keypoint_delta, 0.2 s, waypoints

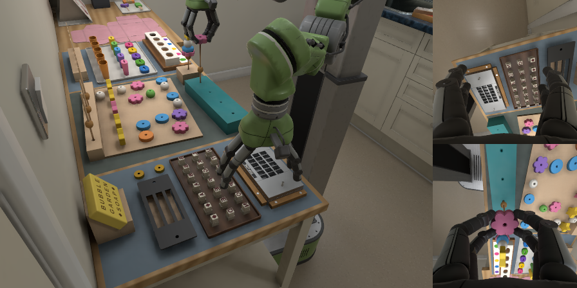R -46 365 1002, -4 100 -2, -87 -5 -49, 29, tips 19 -23 147, 18 22 146, -18 22 146, -18 -23 146. L 95 429 432, 0 100 0, -99 0 -16, 126, tips 18 74 147, 18 -74 147, -18 -74 147, -18 74 147. Base. Camera 576, 1 64 77, 100 -2 0

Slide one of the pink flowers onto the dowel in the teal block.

R500533496487499493511500507t500507498i500490498m500492498r500508498 L500500500 B500500500
